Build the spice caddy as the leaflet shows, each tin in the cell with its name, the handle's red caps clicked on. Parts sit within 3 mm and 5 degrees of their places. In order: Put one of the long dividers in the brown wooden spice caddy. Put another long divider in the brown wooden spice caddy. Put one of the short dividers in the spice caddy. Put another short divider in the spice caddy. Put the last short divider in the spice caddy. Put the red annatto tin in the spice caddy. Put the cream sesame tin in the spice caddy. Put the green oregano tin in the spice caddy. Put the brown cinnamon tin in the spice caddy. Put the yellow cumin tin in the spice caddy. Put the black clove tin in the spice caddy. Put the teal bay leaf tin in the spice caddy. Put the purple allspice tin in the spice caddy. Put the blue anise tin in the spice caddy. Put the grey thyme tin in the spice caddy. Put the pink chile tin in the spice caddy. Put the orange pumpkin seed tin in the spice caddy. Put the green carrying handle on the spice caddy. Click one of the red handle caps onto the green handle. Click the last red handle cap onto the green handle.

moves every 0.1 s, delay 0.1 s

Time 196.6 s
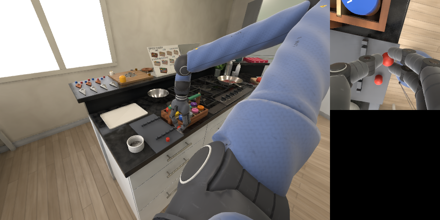C531 R522614399500600500575500434008t500486675i515514677m485517677e613482358 E441531

R487457528t500519491i500486495m500482493
R484460534498499498500t500522489i500484494m500480492
R483463536
R484470534499500498500i500484493
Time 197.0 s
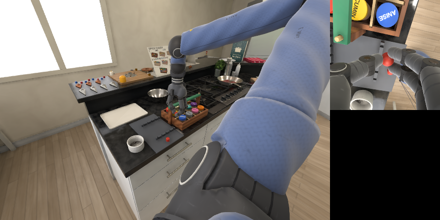C531 R516593412502600497575496434007t500486675i515514677m485517677e603473360 E441531

R486477530t500521489
R489489524
R492500518500500500500
R496506510
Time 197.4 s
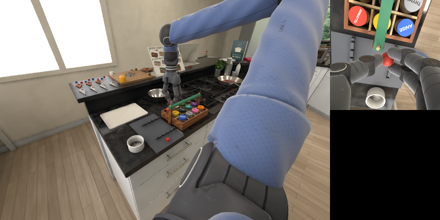C531 R511586424504600496575495434007t500486675i515514677m485517677e595470364 E441531

R499507503
R500504499
hold
R500499498501500500500
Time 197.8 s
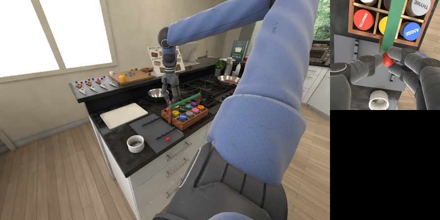C532 R510589427504600496575494434007t500486675i515514677m485517677e593472367 E441531

Rt500516492i500488495m500484493
Rt500514494i500490496m500486495
R501498498
R501498498
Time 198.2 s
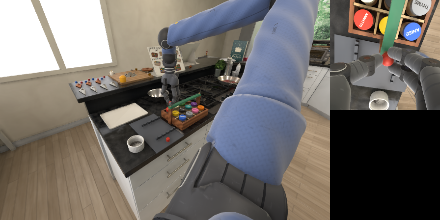C532 R510589427504600496575495434007t500485675i515514677m485517677e593472367 E441531

R501500500499500499500
R500502502
R500504502
R500504499
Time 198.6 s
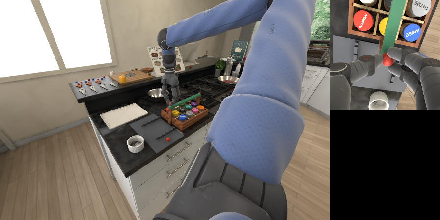C532 R510590428505600495575493434007t500485675i515514677m485517677e591472369 E441531

R501503498
R501503498
hold
Rt500516492i500489495m500484493
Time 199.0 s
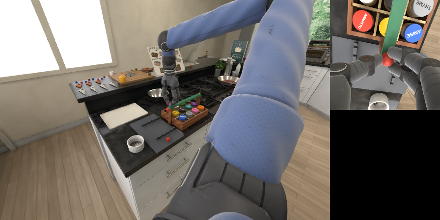C532 R510592428505600495575493434008t500485675i515514677m485517677e592473369 E441531

hold
Rt500516493
hold
Rt500517492
R500500499
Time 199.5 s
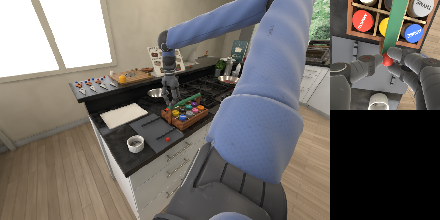C532 R510592428505600495575493434007t500485675i515514677m485516677e592473369 E441531

R500503498
R500506498
R501508498t500518492i500488495m500483493
R501509498t500520490i500486494m500481492
